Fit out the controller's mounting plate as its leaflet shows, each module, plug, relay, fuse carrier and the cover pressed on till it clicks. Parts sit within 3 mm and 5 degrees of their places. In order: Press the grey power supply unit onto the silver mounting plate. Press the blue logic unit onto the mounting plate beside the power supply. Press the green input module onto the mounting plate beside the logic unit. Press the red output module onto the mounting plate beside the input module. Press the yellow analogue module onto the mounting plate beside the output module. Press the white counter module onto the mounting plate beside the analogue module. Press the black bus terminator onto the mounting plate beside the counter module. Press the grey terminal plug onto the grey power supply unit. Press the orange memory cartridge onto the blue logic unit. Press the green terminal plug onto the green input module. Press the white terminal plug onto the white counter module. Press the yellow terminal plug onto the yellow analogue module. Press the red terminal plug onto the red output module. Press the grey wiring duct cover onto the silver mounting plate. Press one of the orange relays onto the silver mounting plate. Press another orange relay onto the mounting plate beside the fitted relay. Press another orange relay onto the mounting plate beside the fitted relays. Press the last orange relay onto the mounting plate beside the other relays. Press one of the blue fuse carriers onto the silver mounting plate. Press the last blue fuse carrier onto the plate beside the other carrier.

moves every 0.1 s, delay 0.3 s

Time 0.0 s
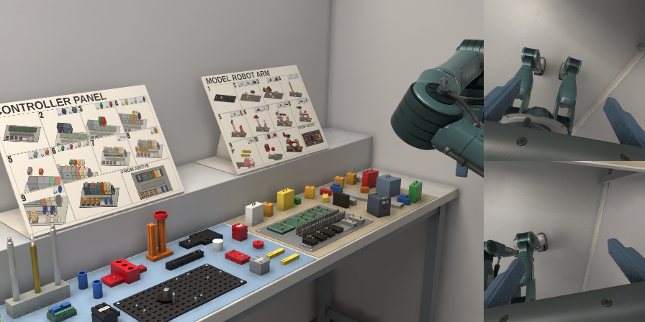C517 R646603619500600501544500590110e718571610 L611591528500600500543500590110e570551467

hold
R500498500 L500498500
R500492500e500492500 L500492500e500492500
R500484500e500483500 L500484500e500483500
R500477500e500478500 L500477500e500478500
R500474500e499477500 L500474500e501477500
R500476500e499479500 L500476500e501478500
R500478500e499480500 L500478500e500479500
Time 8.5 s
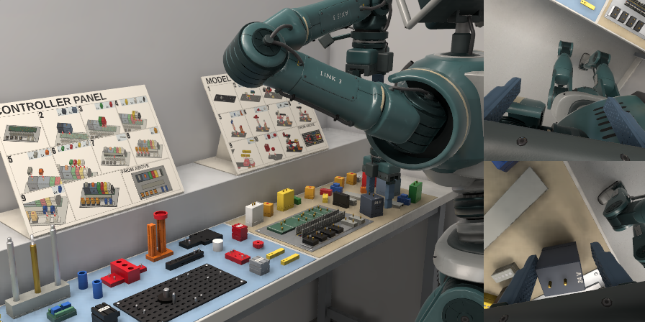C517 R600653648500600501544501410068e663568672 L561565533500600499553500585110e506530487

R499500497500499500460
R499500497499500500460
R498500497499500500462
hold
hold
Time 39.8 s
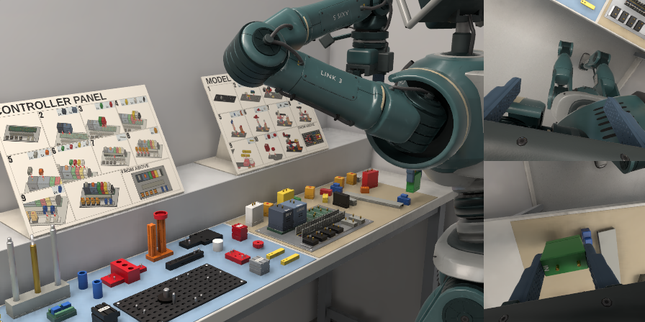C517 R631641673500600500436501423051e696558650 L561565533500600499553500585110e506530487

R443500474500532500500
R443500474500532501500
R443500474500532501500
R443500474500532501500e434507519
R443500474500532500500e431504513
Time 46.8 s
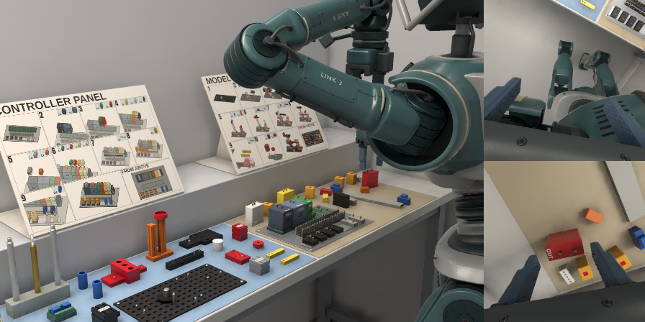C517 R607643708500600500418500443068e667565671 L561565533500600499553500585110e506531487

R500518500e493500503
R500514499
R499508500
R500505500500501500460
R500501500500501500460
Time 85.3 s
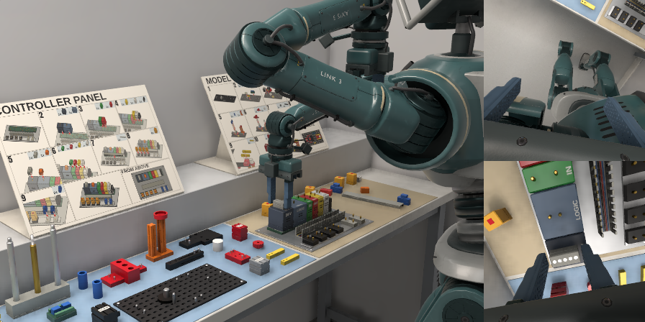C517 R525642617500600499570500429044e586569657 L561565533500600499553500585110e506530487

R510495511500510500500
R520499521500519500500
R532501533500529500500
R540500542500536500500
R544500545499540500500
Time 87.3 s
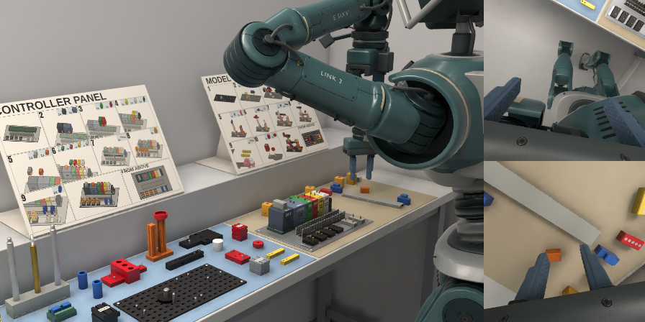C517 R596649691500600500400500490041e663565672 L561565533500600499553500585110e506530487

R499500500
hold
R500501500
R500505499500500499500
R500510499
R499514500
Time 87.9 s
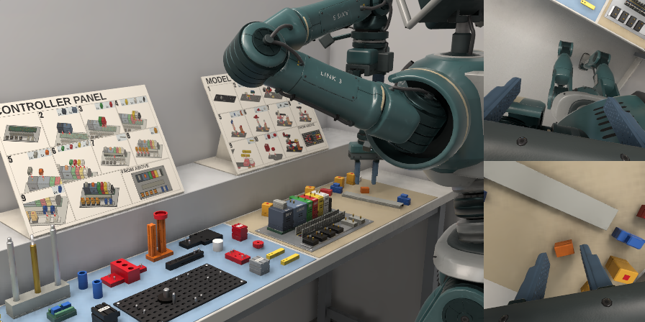C517 R600652694499600500400499501041e664566672 L561565533500600499553500585110e506530487

R500515500
R500510500
R500505500500499500460
hold
hold
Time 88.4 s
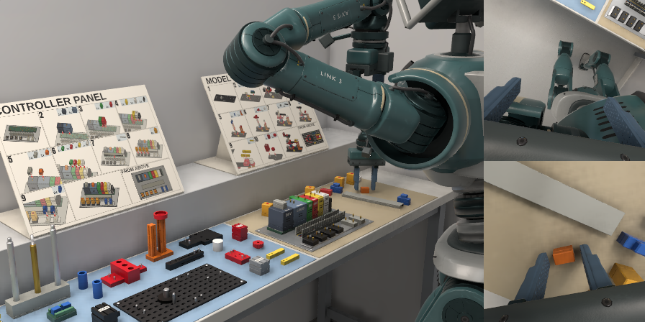C517 R600658694500600500400500501041e661567673 L561565533500600499553500585110e506530487

hold
hold
hold
R500498500
R500491499
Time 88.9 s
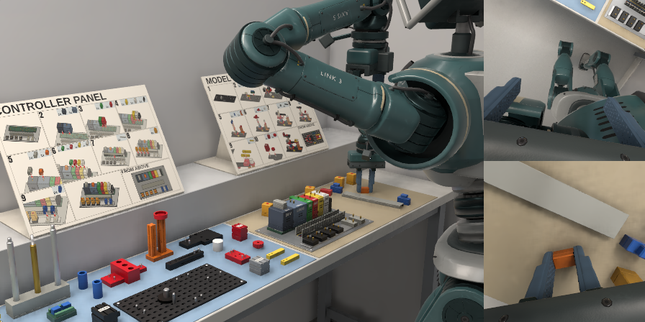C517 R600659694500600500400500500025e661568673 L561565533500600499553500585110e506530487

R498482497500498500500
R489468489500489500500
R479456479500478500500
R469459467500467500500e489492505
R461470458500458500500e475495508
R456484454500453500500e463498510
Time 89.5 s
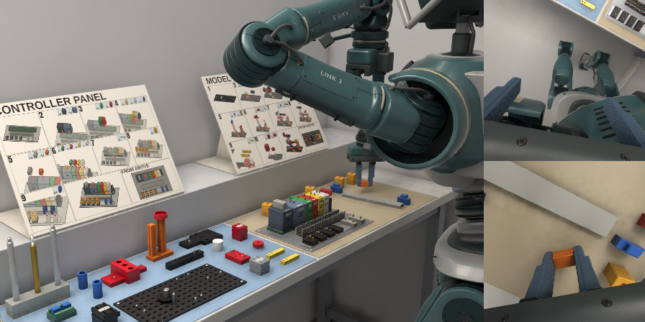C517 R596648691500600500401500489025e663565672 L561565533500600499553501585110e506530487

R456495453500453500500e455502509
R455500453499453500500e451503507
R455500454499453500500e448501504
R455500453500453500500
R455500453500453501500
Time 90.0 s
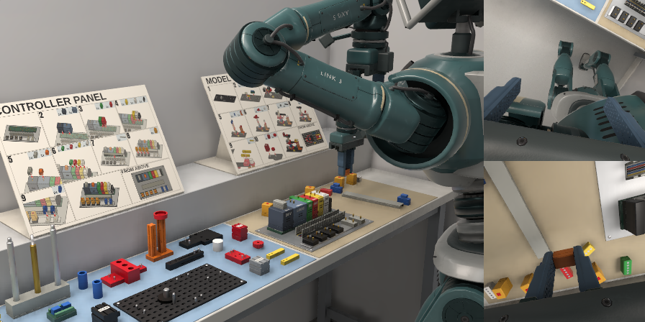C517 R576638670500600500434500425025e648564676 L561565533500600499553501585110e506530487

R455500454500453501500
R456500454500454500500
R459500457500457500500
R464501462499462500500e455500480
R475503473499473501500
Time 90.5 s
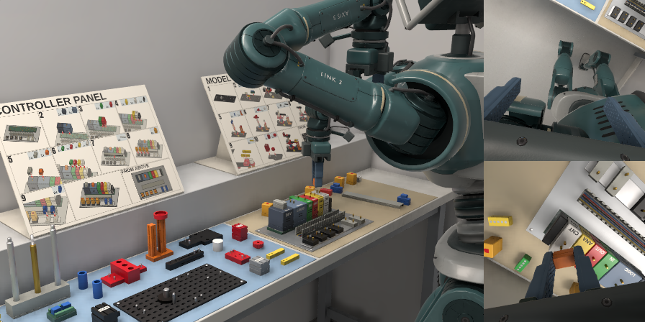C517 R549638641500600500526500403025e611566672 L561565533500600499553501585110e506531487

R486505486500486501500
R495505495500494501500
hold
hold
hold
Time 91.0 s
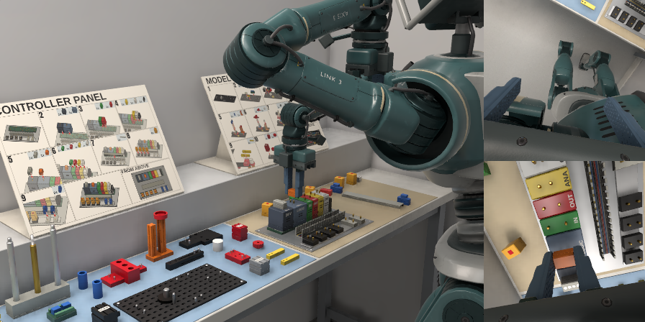C517 R535639626500600500570500429025e596567665 L561565533500600499553501585110e506531487

R500502500
R500504500500501499500
R500506500
R499507500
R499508500
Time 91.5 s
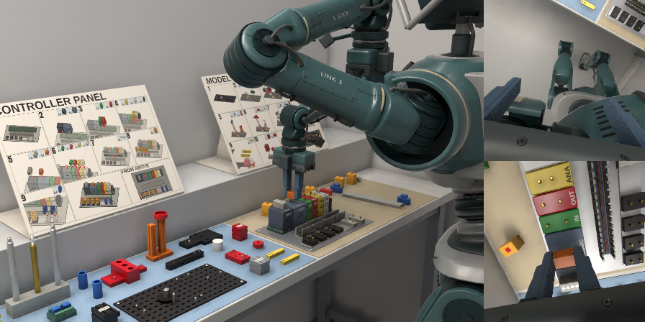C517 R535640626500600500570500429025e596567665 L561565533500600499553500585110e506531487

R500508500
R500508500
R500511500
hold
hold
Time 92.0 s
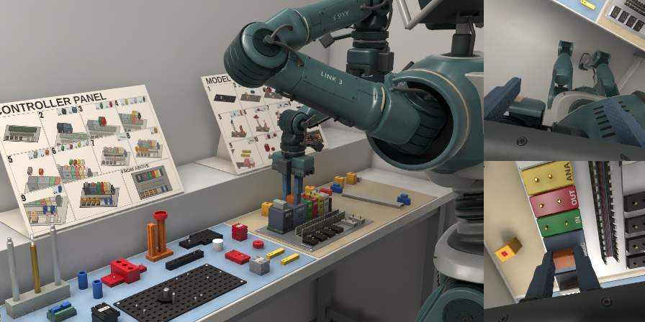C517 R535643626500600500570500428025e595569664 L562565533500600499553500585110e506530487

R500503500
R500498500
R500496500
hold
hold
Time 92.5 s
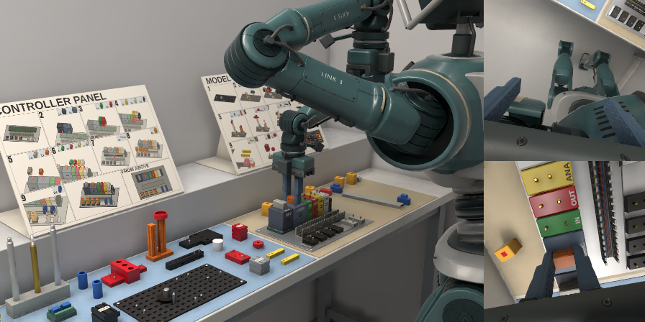C517 R535643626500600500570500428025e595569664 L561565533500600499553500585110e506531487

hold
R500496500499500500510
R500496500499500500509
R501497500500500500500
R501501500
R500500500
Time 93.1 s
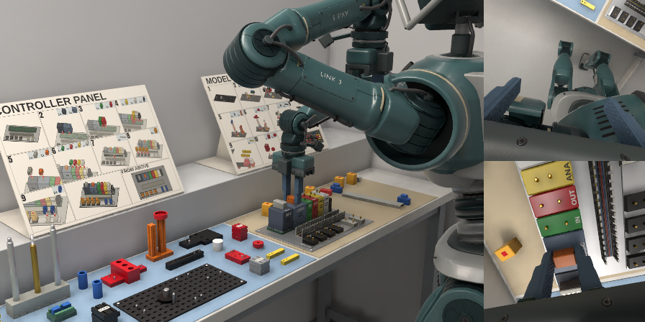C517 R534642626500600499570499428035e596568665 L561565533500600499553500585110e506530487

R500494500
R500487500
R501488500
R501492502501499499497
R502496509501492499500
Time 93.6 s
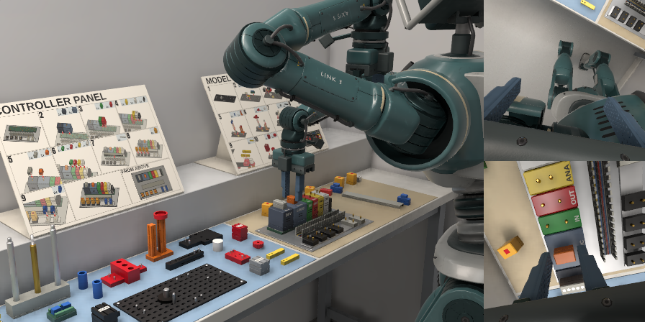C517 R534640626500600499570500428034e596568665 L561565533500600499553500585110e506531487

R503499517501483499500
R505500530503472498500
R506500540504462498500
R507501547505456498500
R507504548505454499500
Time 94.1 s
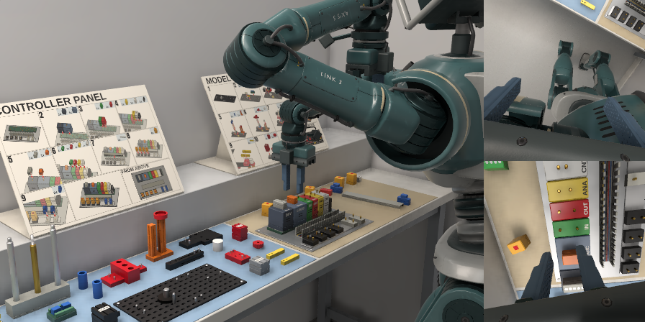C517 R536637632501600501582500442031e598566666 L561565533500600499553500585110e506531487

R506513548505453500500e521498509
R505522547505453501500
R505528542505457502500
R505530536504463502500
R503522524503475501500
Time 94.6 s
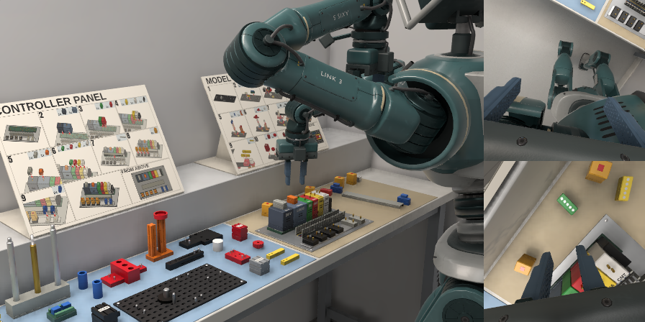C517 R539642660496599512595501530031e610564672 L561565533500600499553500585110e506530487

R501512512502487501500
R500504505
R500501502500499500500
hold
hold
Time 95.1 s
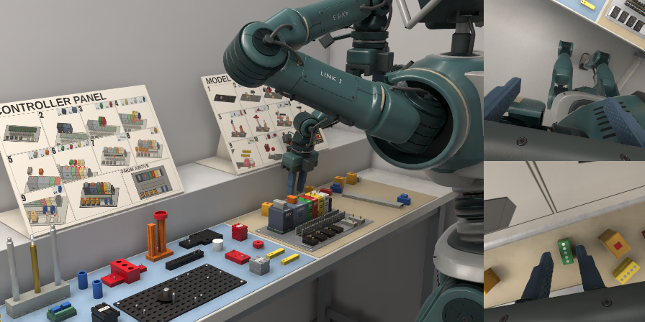C517 R541652671488598513576500565031e615568673 L561565533500600499553500585110e506530487

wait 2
R500505499
R500511499
R500516499
R500516500
R500511500
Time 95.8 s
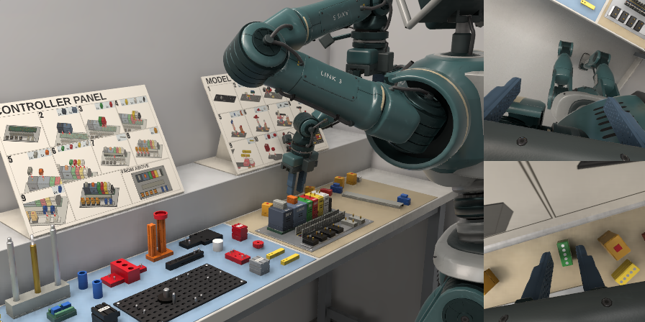C517 R541653671489598513576500565031e615569673 L561565533500600499553500585110e506530487

R499505500500500500469
hold
R500500500
hold
hold
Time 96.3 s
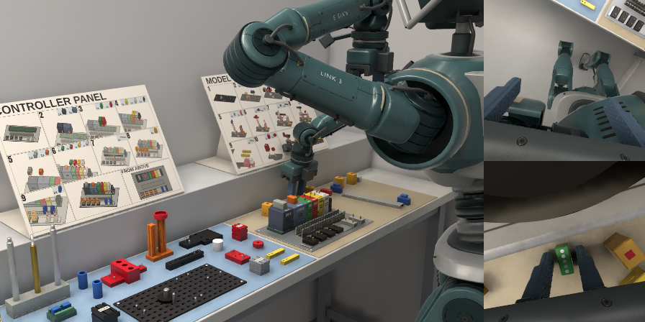C517 R541659671489598513576500565026e613572672 L561565533500600499553500585110e506530487

hold
R500498500
R500491499
R500481496
R500467484500499500500
R501456470500498500500
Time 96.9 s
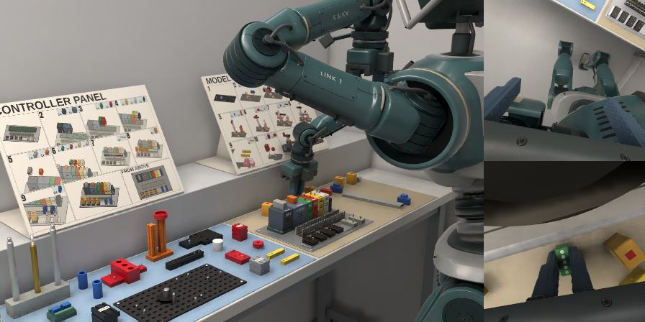C517 R541659671489598513576500565015e614572672 L561565533500600499553500585110e506530487

R502460454500498500500e495478500
R501470442500497500500e485484496
R501484439500497499500
R501496446500497499500
R501504463
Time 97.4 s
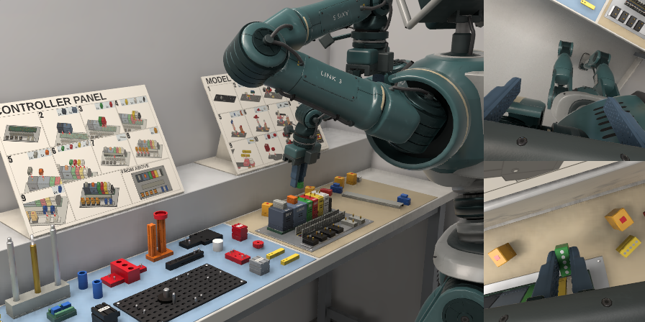C517 R541642659487598513574501567015e615563674 L561565533500600499553501585110e506530487

R500507480
R500505492
R500502498
hold
R500500500
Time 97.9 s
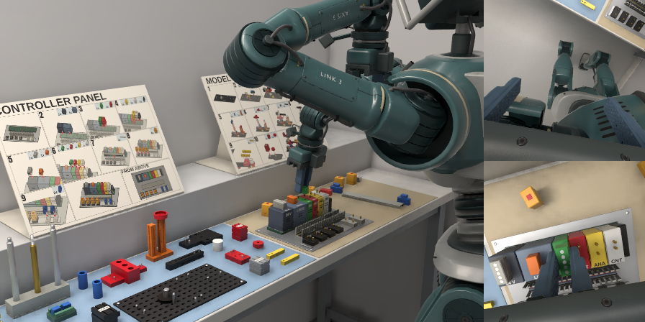C517 R541639635488598513572500570015e605563670 L561565533500600499553500585110e506530487

hold
R500502500
R500504500499499500500
R500506500
R500507500
R500508500
R500508500
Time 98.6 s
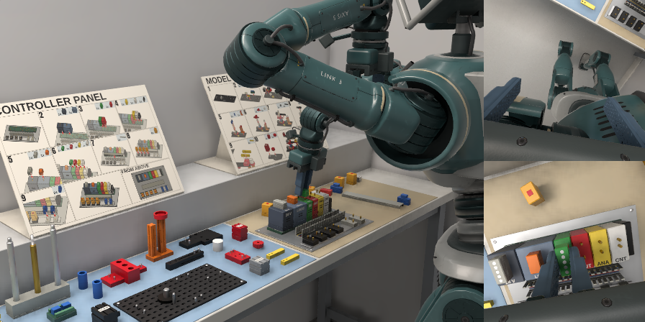C517 R541640634488599512571500570015e605564670 L561565533500600499553500585110e506530487

R500508500
R500511500
R500512500
R500510500
R500504500
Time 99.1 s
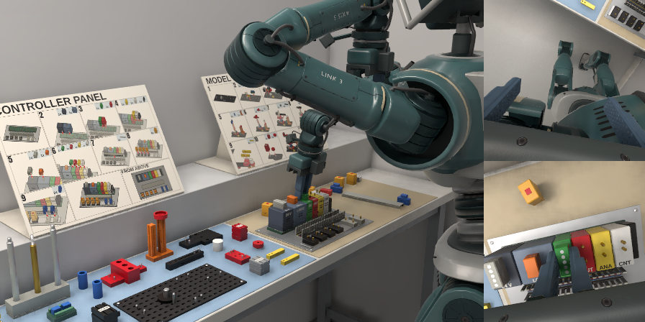C517 R541643634487598512571501570015e605565670 L562565533500600499553500585110e506530487

R500498500
R500497500
hold
hold
hold
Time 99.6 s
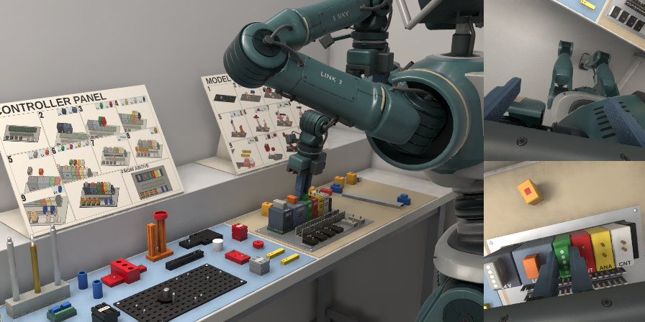C517 R541643634488599512571500571015e605565670 L561565533500600499553500585110e506531487

R500497500500500500510
R500497500500500500506
hold
hold
R501499500
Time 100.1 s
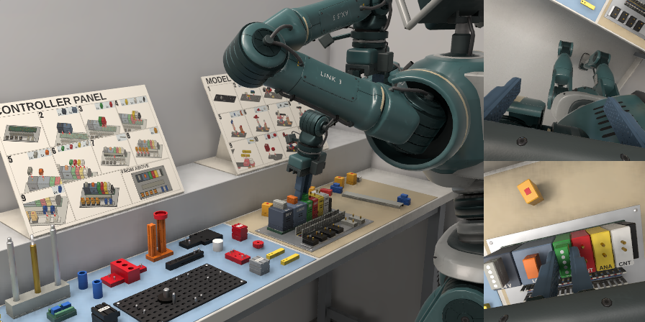C517 R541642634488598512571500570021e605565670 L561565533500600499553500585110e506530487

R501492500
R500486500
R500487500
R501492501500501500505
R506497507499507499500
R512499515497515498500
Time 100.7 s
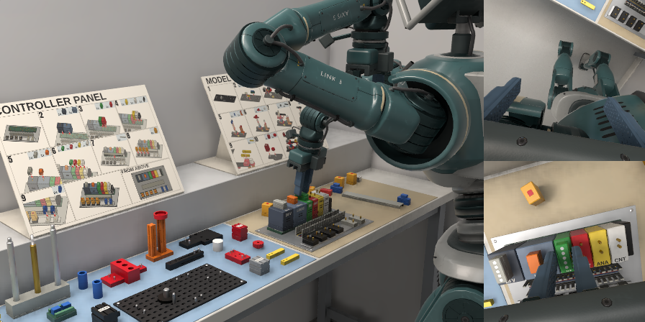C517 R541639634488599512571500570021e605563670 L561565533500600499553500585110e506530487

R521500527494528496500
R530501538492539495500e537499512
R533501543490545496500e543499511
R534500546489548498500
R534500545489548500500
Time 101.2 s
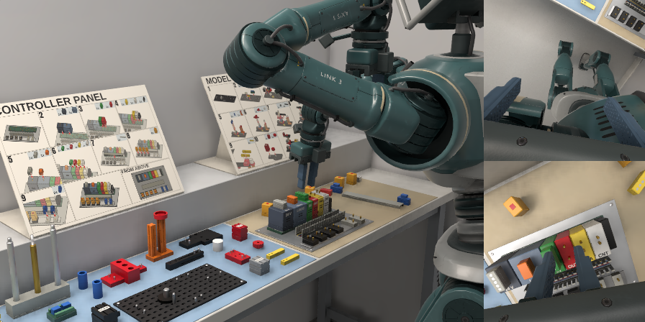C517 R548637643495600508589501545026e616562674 L561565533500600499553500585110e506530487

R533500545490548502500
R531500546490548504500
R530500546490547505500
R529500547492548507500
R529500548494548508500
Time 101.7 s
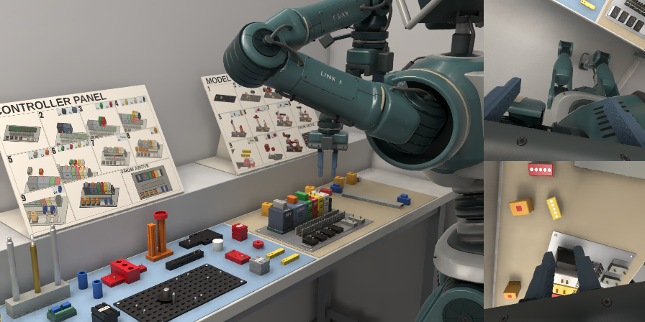C517 R565637666496600492594501465026e639563677 L561565533500600499553500585110e506530487

R529499549495547510500
R530500551497547511500
R530505553499548511500
R530511553501548510500
R529521550503545510500
